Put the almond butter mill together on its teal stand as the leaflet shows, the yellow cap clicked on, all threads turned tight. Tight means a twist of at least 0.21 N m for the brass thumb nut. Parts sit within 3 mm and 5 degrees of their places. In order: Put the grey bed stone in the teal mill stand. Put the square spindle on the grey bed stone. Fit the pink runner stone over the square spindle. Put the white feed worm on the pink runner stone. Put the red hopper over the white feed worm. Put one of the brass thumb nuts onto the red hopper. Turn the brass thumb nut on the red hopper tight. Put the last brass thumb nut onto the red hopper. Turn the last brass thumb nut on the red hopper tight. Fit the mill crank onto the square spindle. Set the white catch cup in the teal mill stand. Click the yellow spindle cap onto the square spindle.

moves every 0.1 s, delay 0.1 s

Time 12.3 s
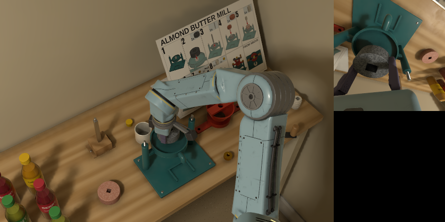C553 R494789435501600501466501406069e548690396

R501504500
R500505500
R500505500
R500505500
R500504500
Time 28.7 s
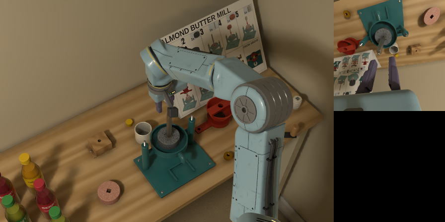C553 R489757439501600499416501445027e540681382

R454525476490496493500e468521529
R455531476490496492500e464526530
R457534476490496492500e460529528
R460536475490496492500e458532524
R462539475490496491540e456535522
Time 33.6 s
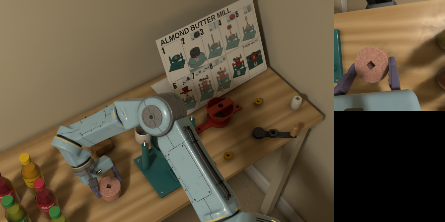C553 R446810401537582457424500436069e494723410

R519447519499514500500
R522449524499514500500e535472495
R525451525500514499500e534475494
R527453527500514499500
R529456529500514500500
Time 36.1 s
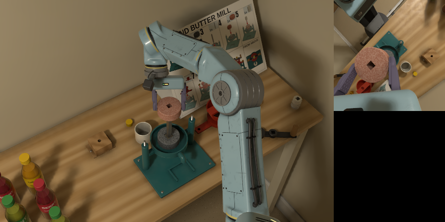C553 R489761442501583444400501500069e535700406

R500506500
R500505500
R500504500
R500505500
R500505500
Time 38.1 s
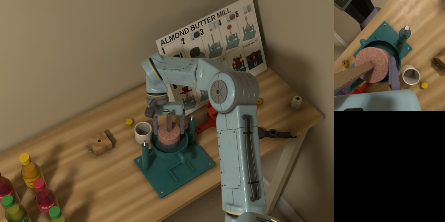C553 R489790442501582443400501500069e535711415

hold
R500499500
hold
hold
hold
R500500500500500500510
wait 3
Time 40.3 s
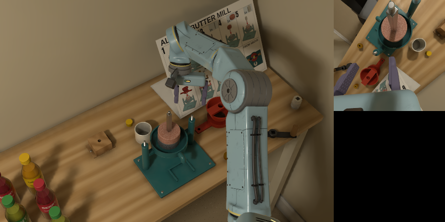C553 R511773463494591459401500514072e547705411

R555502523511508498469
R556505523511509498500
R556506523510509498500
R557507523511509497500
R557510522511509496500e526504497
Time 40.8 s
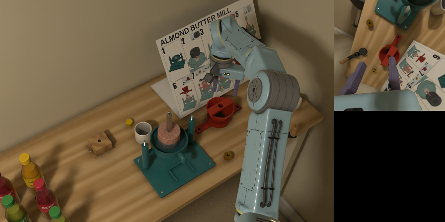C553 R541775475493597479405500530041e560704408

R556511521511508496500
R556514521510508496500
R555515521510509496500
R555518521510509496500
R554521520510509495500
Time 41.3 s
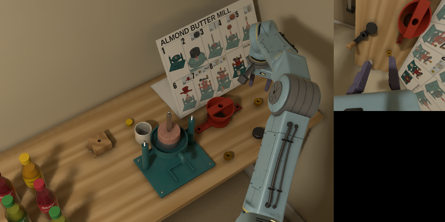C553 R573782485499600498411500545041e572710408

R553524520510509495500e522519505
R550528520510508494500e521522507
R547532520510508494500
R537534518509508495500
R530535515508507495500
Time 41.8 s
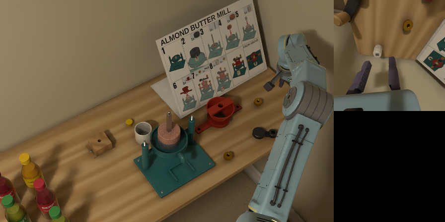C553 R600797495510598515419500559041e582722412

R518530510505505496500
R508524507
R502514504501501499500
hold
hold
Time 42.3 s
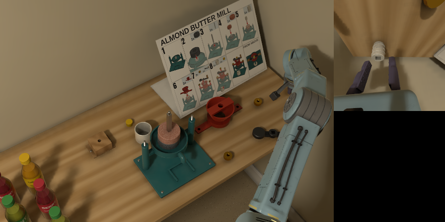C553 R608810499516597520423500564041e584729415

hold
R503503498
R506506496500501499500
R506511497
R503514501500500500495
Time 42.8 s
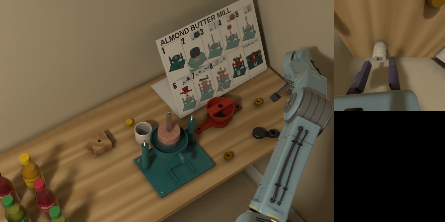C553 R609811498517596520424500565041e584729415

R504512501
R504506499
R503501498
hold
hold
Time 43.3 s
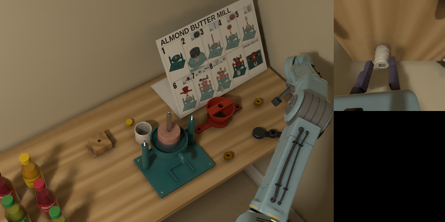C553 R611815498517596520424500564036e586732415

R499500500500500500464
hold
R500500500
hold
hold
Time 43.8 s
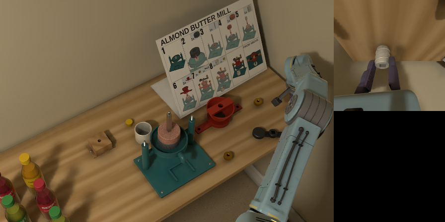C553 R611815498517596520424500564029e586732415

hold
hold
hold
R497485499
R492469496
R480458490e491465486
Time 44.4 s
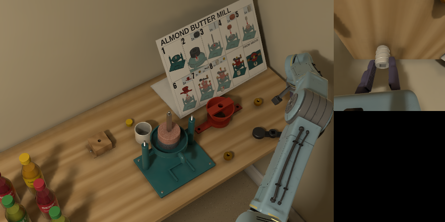C553 R610811497517596520424500564028e585730415

R468457485e486458482
R459458480
R454462477
R451464475
R450467475
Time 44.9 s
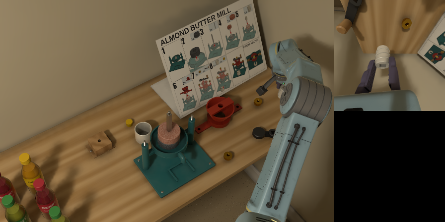C553 R587787487517596521423500564028e572703403

R449469475499499500500
R449471475e476471476
R447471474
R448473474
R447475475
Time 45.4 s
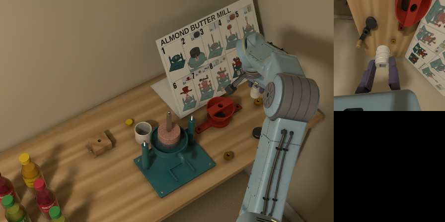C553 R559771474517596520423500564028e557687390

R446475474500499500500
R446475474
R446476474e480486478
R445478474e482489480
R445479473
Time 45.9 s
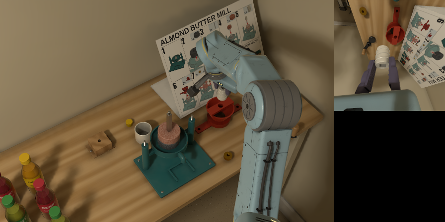C553 R529758461517596521422500563028e544679378

R444481473
R446483474
R449487475
R453492477
R466501484500499500500
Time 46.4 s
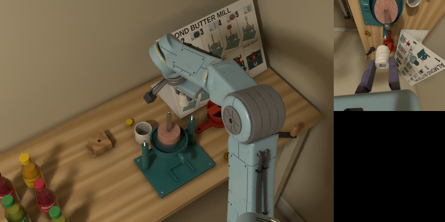C553 R500750447517596520422500563028e534676372

R480509491
R491509496
hold
hold
hold
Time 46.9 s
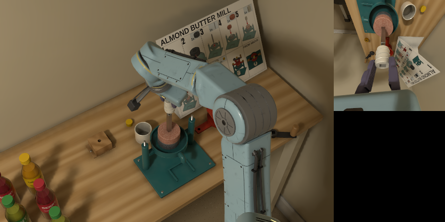C553 R495753445517596521422500563028e531676372

R500501500500500501500
R501502500
R501503500
R500505500
R500506500
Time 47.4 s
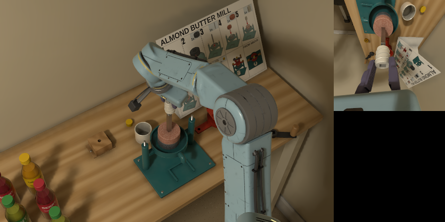C553 R495754445516597521422499563028e532676373

R500506500
R500506500
R500505500
R500505500
R500505500e503501504
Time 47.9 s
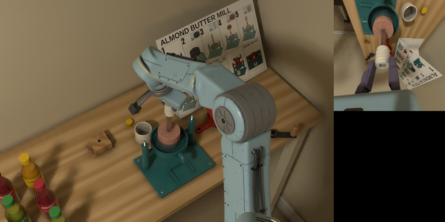C553 R495757445516597521422499562028e531677373

R500506500
R501506500
R500504500
hold
R500500500
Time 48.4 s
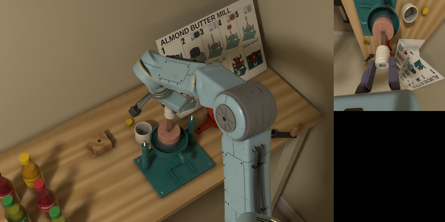C553 R495760445516597521422499563028e532677375

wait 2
R500508500
R500518500
R500525500
R500525500
R500525500
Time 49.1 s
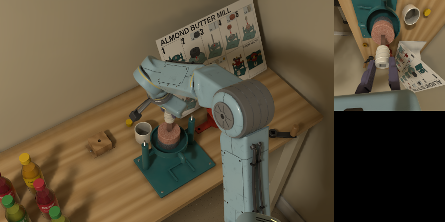C553 R495768445516597521422499563028e531679379

R500525500
R500519500
R501514500500499500500
R501506500
R501502500500500500500
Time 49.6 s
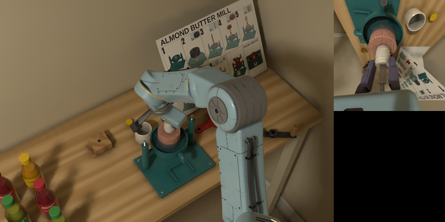C553 R494778445515597520422499562028e530682383

hold
hold
R500500500
hold
hold
hold
R500500500500500500512
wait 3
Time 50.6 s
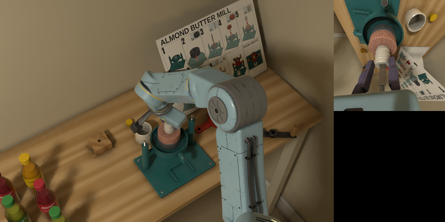C553 R494778445515597521422499562041e529682383

hold
hold
R498500502
R497498503
R498489502
R502479502499501501500
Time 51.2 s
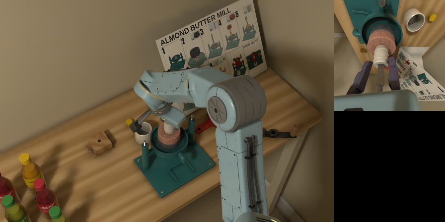C553 R494777446515597521422499562041e529682383

R516479513498503502500
R530485528497505503500
R539494537496506503500
R541502539495506503500
R542509539495506504500e523518529
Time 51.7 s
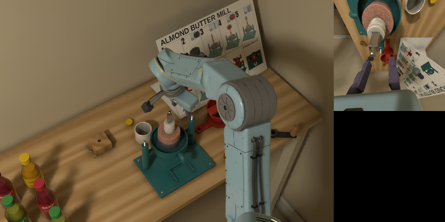C553 R507769457513598514427499568041e537684388

R542514539496507504500e524521531
R541519538497507504500e522525532
R538525537496506504500
R535533534496506505500
R530540529497507505500
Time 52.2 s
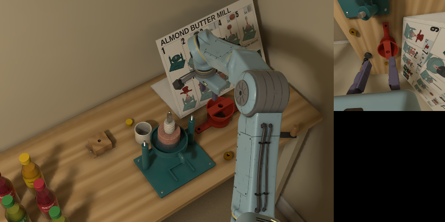C553 R530779478506600505435500576041e550698405

R521542520497506504500
R513541513498505503500
R507535507499504502500
R503525502
R500514500
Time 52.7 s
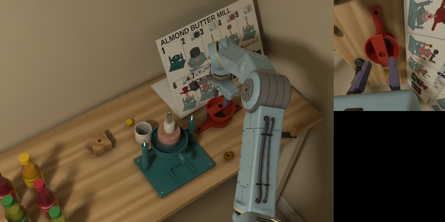C553 R539799486500600501443499582041e554710414

R499504500500500500500e504503502
Re504502501
hold
R500500500
R502503500
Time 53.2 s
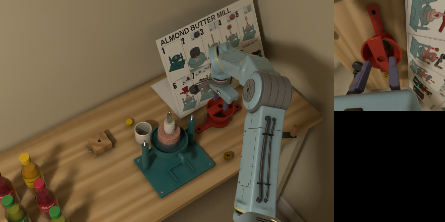C553 R539802486500600500443499582041e556713415

R503507501
R502513501
R501517500500500499494
R502513498
R503506496
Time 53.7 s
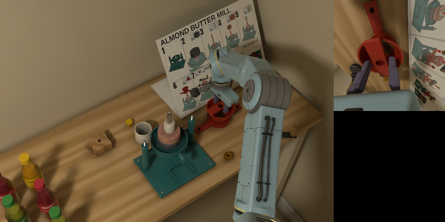C553 R540808486500600500443500582035e556715417

hold
hold
hold
R500500500500500500465
hold
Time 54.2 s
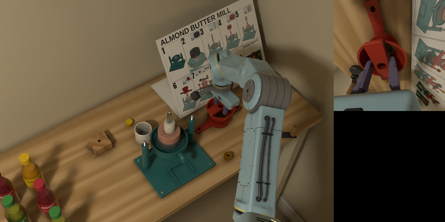C553 R541809485500600500443500582034e556715417

hold
hold
hold
hold
hold
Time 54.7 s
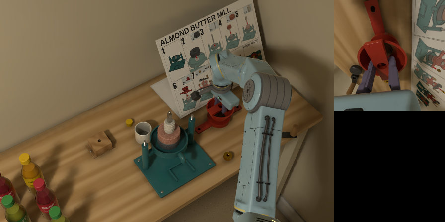C553 R541809485500600500443500582027e556715417

hold
R499485500
R497470500
R491455499
R483449497
R476446495
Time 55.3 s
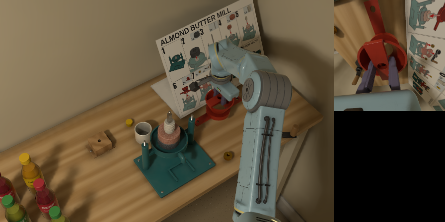C553 R537792484500600500443500582027e553707411

R471448492e487479484
R468450488
R467452485500501501500
R466454481
R466456477500501500500
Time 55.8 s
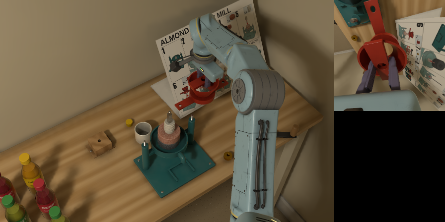C553 R519765478500600501444499583027e544695402

R466458472
R466460468499501500500
R469465463
R472469458e494478468
R477478455500500500500
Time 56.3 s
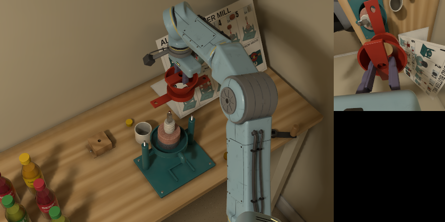C553 R501745459500600500445500583027e536683386

R483490458
R489512470
R495531483
R499541494
R500541498
